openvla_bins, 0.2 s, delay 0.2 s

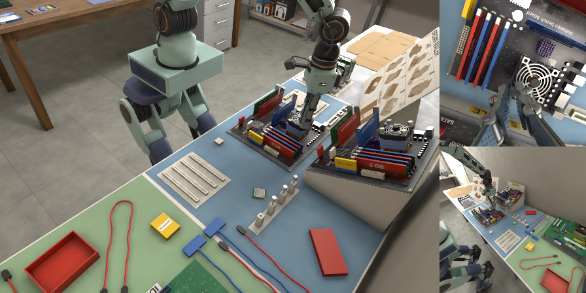R 256 -78 879, -5 73 68, 8 -68 73, 10. Base. Camera 630, 5 -73 -69

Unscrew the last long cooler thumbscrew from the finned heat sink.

127 128 128 131 63 66 0 128 128 128
